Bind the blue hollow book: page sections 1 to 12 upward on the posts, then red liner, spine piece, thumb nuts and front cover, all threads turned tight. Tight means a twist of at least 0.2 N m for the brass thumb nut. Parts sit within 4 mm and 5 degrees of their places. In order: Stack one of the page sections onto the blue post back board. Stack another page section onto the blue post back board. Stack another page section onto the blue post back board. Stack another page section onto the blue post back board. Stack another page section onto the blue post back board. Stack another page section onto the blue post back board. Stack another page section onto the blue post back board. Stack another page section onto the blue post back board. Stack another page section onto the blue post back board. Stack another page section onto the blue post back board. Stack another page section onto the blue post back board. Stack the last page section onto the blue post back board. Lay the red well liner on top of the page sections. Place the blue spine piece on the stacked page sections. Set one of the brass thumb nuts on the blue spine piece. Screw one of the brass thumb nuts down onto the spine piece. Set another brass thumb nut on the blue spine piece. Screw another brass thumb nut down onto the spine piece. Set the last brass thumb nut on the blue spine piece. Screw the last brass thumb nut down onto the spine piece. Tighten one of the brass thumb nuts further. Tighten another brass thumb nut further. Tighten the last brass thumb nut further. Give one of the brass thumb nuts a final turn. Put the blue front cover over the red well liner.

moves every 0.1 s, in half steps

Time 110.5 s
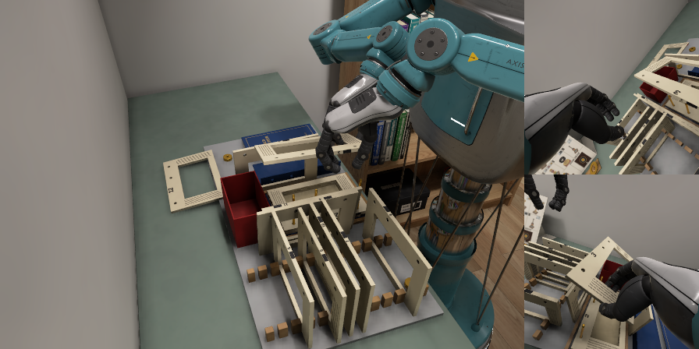C539 R547633440502592461401496486028t513526624i524569625m507569625e545613527 L536609387499600500600501501020t515471625i524436625m507436626e618566342

R517508532534488506500 L522512482500528500500
R517510532536488507500e484466485 L516508488500520500500
R516512530533488508500e480454483 L508506494501512498500
R515516526527490508500e481456486
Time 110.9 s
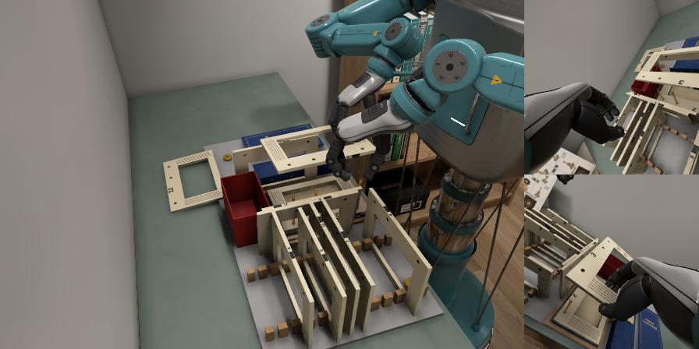C539 R551636448500599485403496476029t513525624i524569625m507569625e542607524 L539611384499600500599501484020t515471625i524436625m507436626e624568340

R511528518519494506500e486468492
R507538512511496503500e493478496
R503548505506498502500e496486501
R499554502e501504504
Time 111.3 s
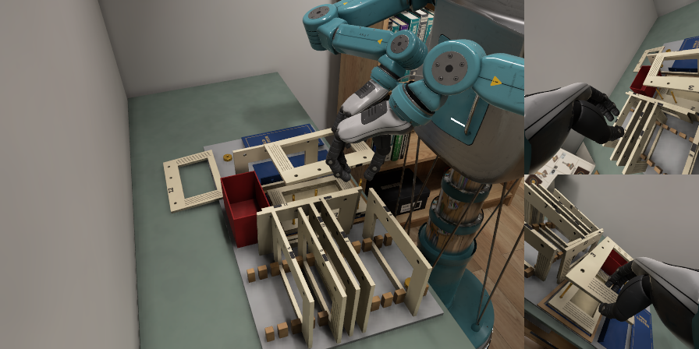C539 R552644451497600495404496472029t513525624i524569625m507569625e540602523 L539611384500600500599500484020t515471625i524436625m507436626e624568340

R500554500t503518496e506518506
R500546500
R500530500
R500516500
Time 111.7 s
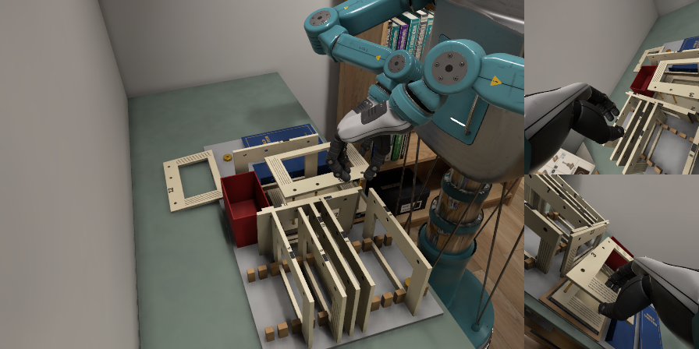C539 R552653451497600496404496472029t514525624i524569625m507569625e541605524 L539611384500600500599500484020t515471625i524436625m507436626e624568340

hold
R500500500
hold
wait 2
L501500498
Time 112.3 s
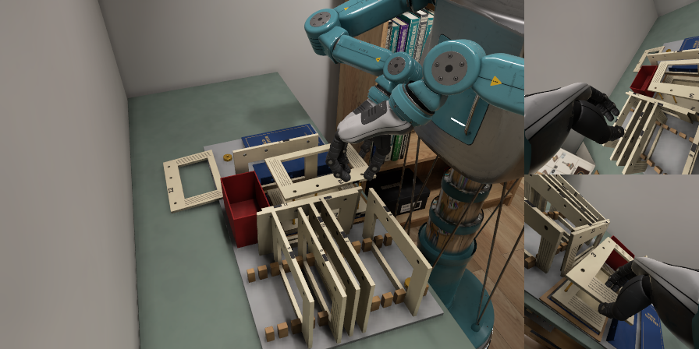C539 R552654451497600495404496472029t514525624i524569625m507569625e541606524 L539611384500600500599500484020t515471625i524436625m507436626e624568340

hold
R501500498498502499500
R502500499
R502498499498502499500
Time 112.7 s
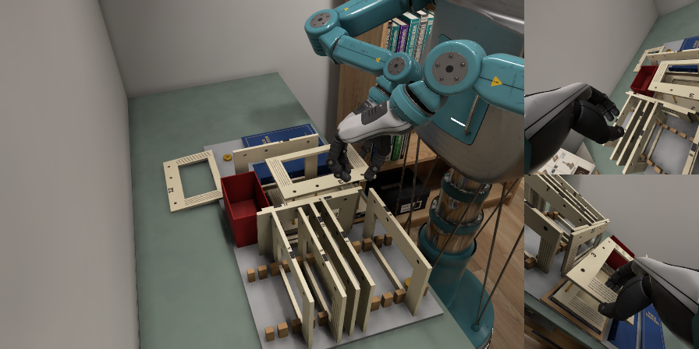C539 R553654451498600495404496473029t514525624i524569625m507569625e542606524 L539611384500600500599500484020t515471625i524436625m507436626e624568340

hold
Rt503518495i498490497
R500500500
hold
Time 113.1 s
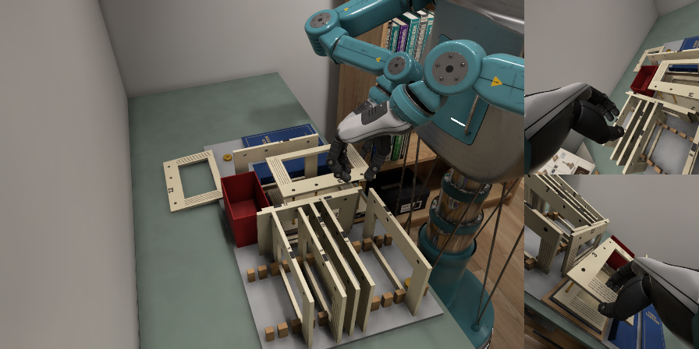C539 R553654451498600494404497474029t515525624i523569625m507569625e542606524 L539611384500600500599500484020t515471625i524436625m507436626e624568340

hold
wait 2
R500500500499500502500
hold
R500500500499502502500
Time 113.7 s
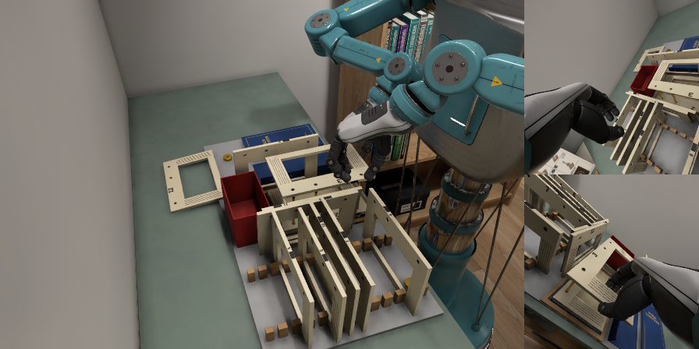C539 R552654451497600494404496474029t515526624i523569625m507569625e542606524 L539611384500600500599500484020t515471625i524436625m507436626e624568340

hold
R500504500
R500510500
R500514500
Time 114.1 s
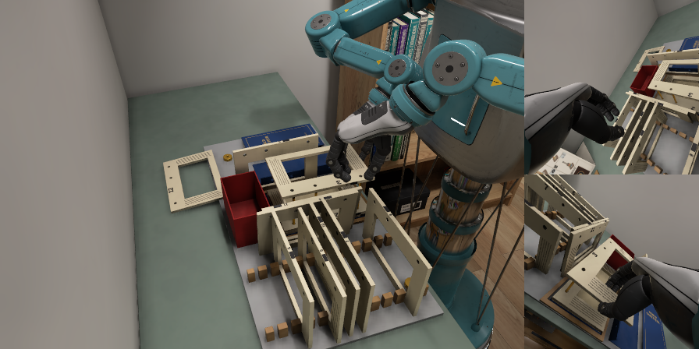C539 R552656451497600494403496475029t515526624i523569625m507569625e542607524 L539611384500600500599500484020t515471625i524436625m507436626e624568340

R500516500
R500514500
R499508502
R499504502
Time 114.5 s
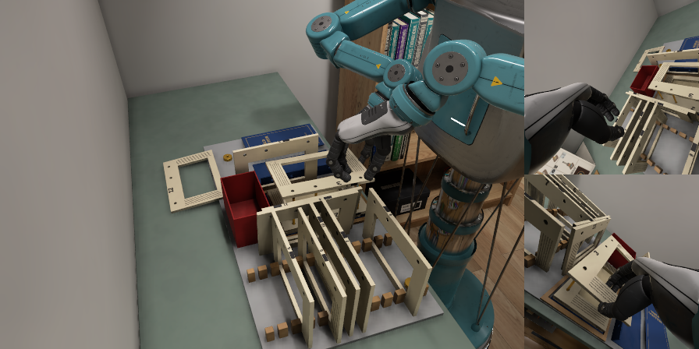C539 R552658451497600494403495475029t515525624i523569625m507569625e543608524 L539611384500600500599500484020t515471625i524436625m507436626e624568340

hold
hold
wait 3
R500496500
R500490500
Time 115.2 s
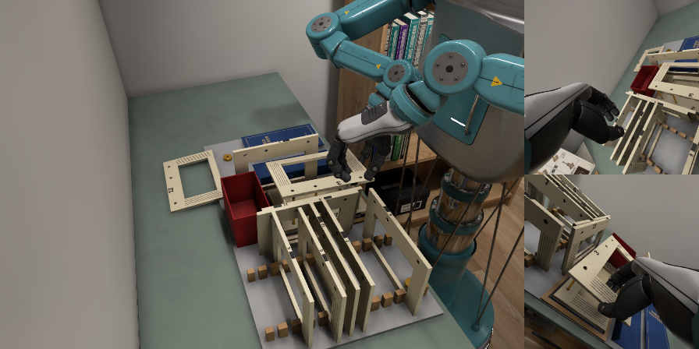C539 R552658451497600494403495475029t515525624i523569625m507569625e543608524 L539611384500600500599500484020t515471625i524436625m507436626e624568340

R500482500
R500478500
R501482498500498500500
R501488498
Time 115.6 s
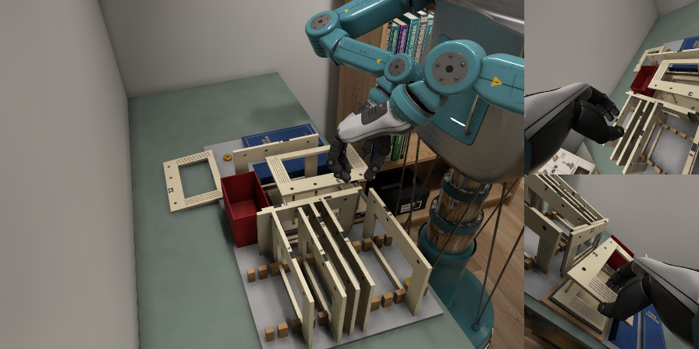C539 R552654451497600494403496474029t515525624i523569625m507569625e542607524 L539611384500600500599500484020t515471625i524436625m507436626e624568340

hold
hold
hold
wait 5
R500500500499498502500t501517496
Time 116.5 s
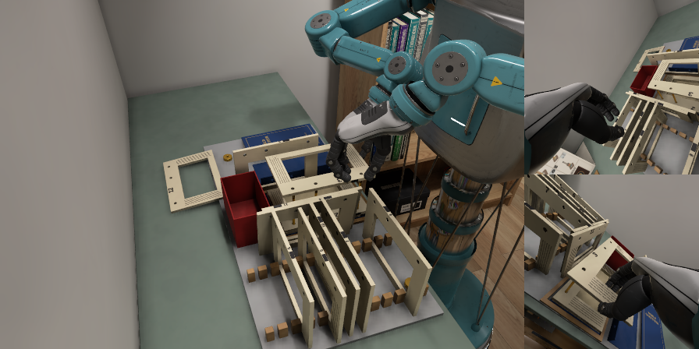C539 R552654451497600494404496474029t515525624i523569625m507569625e542607524 L539611384500600500599500484020t515471625i524436625m507436626e624568340

hold
R500502500502498501500
R500502500502498501500
Re497492497
